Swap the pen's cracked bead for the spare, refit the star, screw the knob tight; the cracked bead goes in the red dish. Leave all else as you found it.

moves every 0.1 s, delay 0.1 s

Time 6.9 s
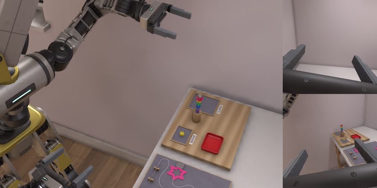C542 R454711412559508580581495441110e368753381 L535654501588507454453508412110e454681583

hold
R500498500 L500498500
R500491500e500491500 L500491500e500491500
R500483500e500482500 L500483500e499482500
R500477500e500477499 L500476500e501478500
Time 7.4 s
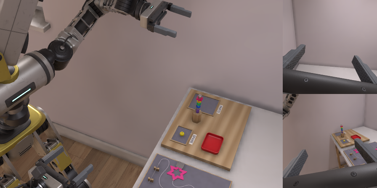C542 R454708411559508580581495441110e369752380 L535651501588507454453508412110e455680583

R500474500e502476498 L500473500e504479498
R500474500e502477499 L500475500e503479499
R500477500e500478500 L500478500e500478500
R500479500e499479500 L500479500e499478500
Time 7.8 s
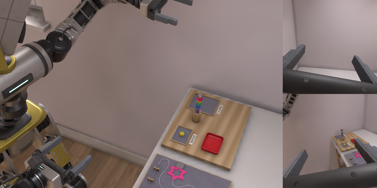C542 R454697412559508580581495441110e369742380 L535640501588507454453508412110e456671583

R500480500e499480500 L500479500e500479500
R500482500e499481501 L500482500e499480501
R500488500e497484503 L500488500e496480502
R500495500 L500495500
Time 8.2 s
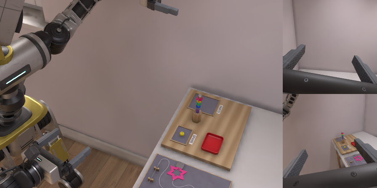C542 R454689412559508580581495441110e369733380 L535632501588507454453508412110e455662583

hold
hold
R500499500
hold
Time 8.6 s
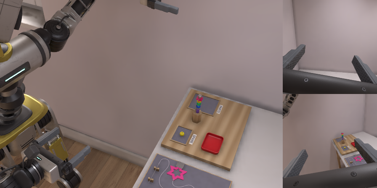C542 R454689412559508580581495441110e368731380 L535631501588507454453508412110e454659583

B502500500
B512500500
B526500500
B537500500
B536500499
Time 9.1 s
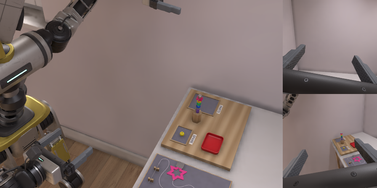C542 R458688409559508580581495441110e372731377 L538631499588507454453508412110e458659580

B524500499
hold
hold
hold
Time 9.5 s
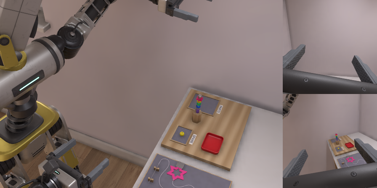C542 R468689402559508580581495441110e381731371 L549631491588507454453508412110e468659574

hold
hold
hold
hold
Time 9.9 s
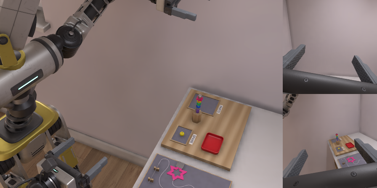C542 R467689402559508580581495441110e380731371 L548631492588507454453508412110e467659574

hold
L501508501500499502460
L502519503501498506500
L504534506502496510500
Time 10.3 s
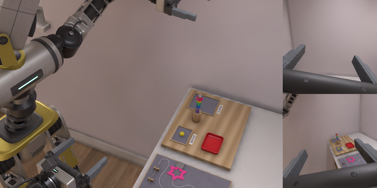C542 R467689402559508580581495441110e380731371 L548632492588508454454508412110e466659574

L506549509502495514500
L506559511503493517500
L506563511503492519500
L507565510503492519500e506501498
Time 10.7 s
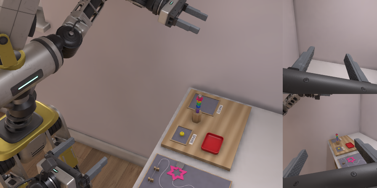C542 R467688402559508580581495441110e381731371 L550652496588526461459502409070e463656575

L507565510503491519500
L507565511504491519500
L506564511504490518500
L506564511504490517500
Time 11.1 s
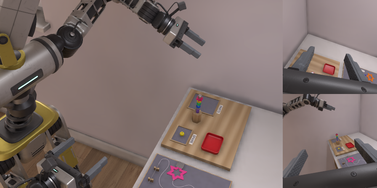C542 R467688402559508580581495441110e380731371 L553679500581552474472496404070e467657574

L506564511504490517500
L506563510504489517500
L505561509504489516500
L504550507504491513500
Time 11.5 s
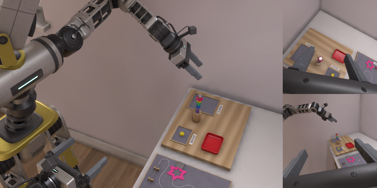C542 R467688402559508580581495441110e380731371 L555707505568572489488496401070e476663570

L503537506503493510500
L502524504502496506500
L500514502501498504500
L500506500
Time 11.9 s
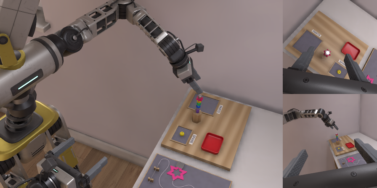C542 R467688402559508580581495441110e380731371 L557724507557582499499499400070e483672566

hold
hold
hold
L502504500501503506460
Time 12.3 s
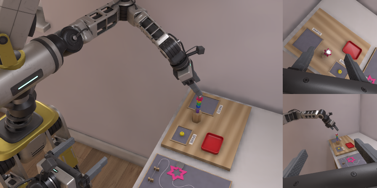C542 R467688402559508580581495441110e380731371 L557726507555583499499500400070e483673565

L503509501502506514460
L505513501503511525474
L505515501505515533500
L502516499505515532500
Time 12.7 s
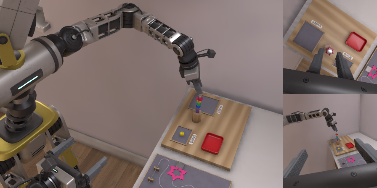C542 R466688402559508580581495441110e380731371 L558730508531595497488501401029e488679561

L500516498505513525500
L500514500504508514500
L500514501
L500509501
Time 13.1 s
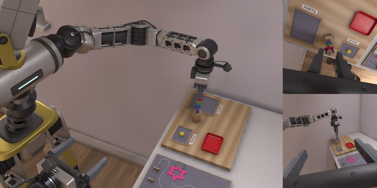C542 R467689402559508580581495441110e380731371 L558737507500600500472500404029e498690546

L500504501
hold
hold
L500500500500500500471
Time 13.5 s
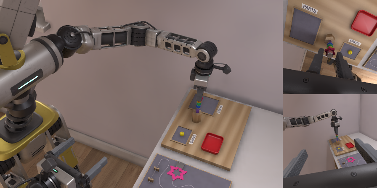C542 R467688402559508580581495441110e380731371 L558738508500600500472500404029e498691546

hold
hold
hold
L500499500500498500500
L500499500500480500500e501498500
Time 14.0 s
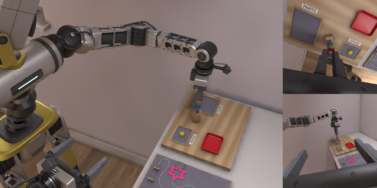C542 R467688402559508580581495441110e380731371 L558738508500600500472501404013e498691546

L500500500500457500500
L500500500499445500500
L500500500499442500500
L500500499500441500500
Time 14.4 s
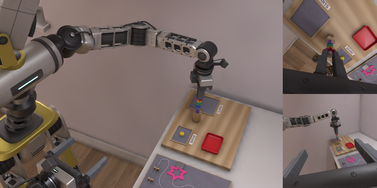C542 R467688402559508580581495441110e381731371 L558738508500600500523500403013e498691546

L500500499500441500500
L500500499500441500500
L500500500500441500500
L500500500500441500500e500500500
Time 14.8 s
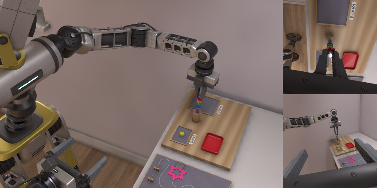C542 R467688402559508580581495441110e381731371 L558738508500600500589500455013e498693545

L500500500500441500500
L500500500500441500500
L500500500500441500500
L500500500500441499500
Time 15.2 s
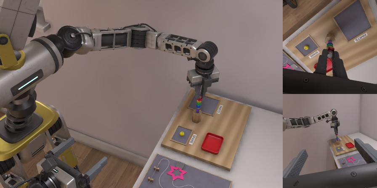C542 R467688402559508580581495441110e381731371 L559738508500600500592500539013e498693545

L500500500500440499500
L500500500500440500500
L500500500500441500500
L500500500500441500500
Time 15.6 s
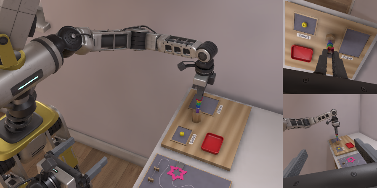C542 R467688402559508580581495441110e381731371 L559738508500600500528500596013e498695544

L499500500500441500500
L499500500500441500500e499503499
L500500500500441500500
L500500500500441500500
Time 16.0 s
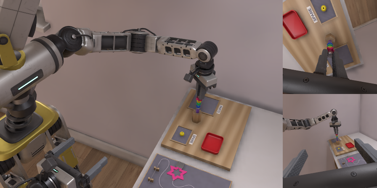C542 R467688402559508580581495441110e381731371 L558738508500600500445500583013e497697543

L500500500500441500500
L500500500500441499500
L500500500500441499500
L500500499500441500500e499505497
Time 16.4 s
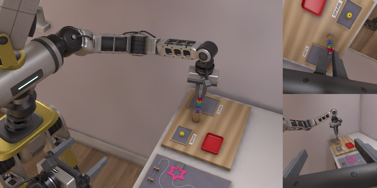C542 R467688402559508580581495441110e381731371 L559738508500600500401500511013e497700541

L500500499500443500500
L500500500500461500500
L500500500499484500500
hold
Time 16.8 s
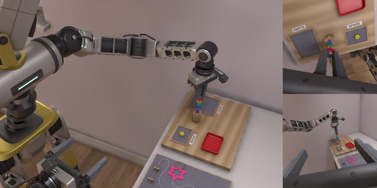C542 R467688402559508580581495441110e381731371 L559738508500600501420500440013e497702540

hold
L500500499500500500510
L500500499500500500508
L500500500500501500500
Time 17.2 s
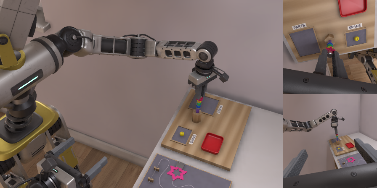C542 R467688402559508580581495441110e381731371 L559738508500600500422500437023e497703540

L500500500500520500500
L500500500500544500500
L500500500500557500500
L500500501500560500500
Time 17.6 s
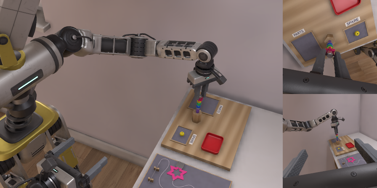C542 R467688402559508580581495441110e381731371 L559738507500600500407500464021e497702541

L500499500500560500500
L499499500500560500500
L500500500500560500500
L500500500500560500500
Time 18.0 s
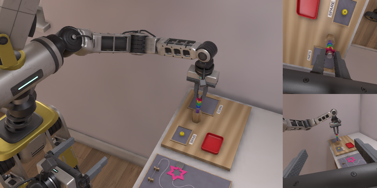C542 R467688402559508580581495441110e381731371 L558738507500600500413500550021e497699543

L500500500500560501500
L500500500500560501500
L500500500500561500500
L500500500500561500500
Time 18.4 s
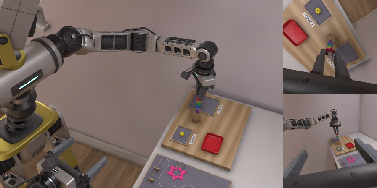C542 R467688402559508580581495441110e381731371 L558738507500600500484500599021e498697544

L500500500500560500500
L500500500500560500500e501492503
L500500500500560500500
L500500500500560500500
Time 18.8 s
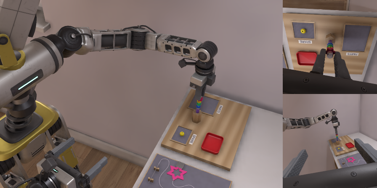C542 R467688402559508580581495441110e381731371 L558738507500600500567500574021e498694545

L500500500500560500500
L500500500500561500500
L500500500500561500500
L500500500500560500500
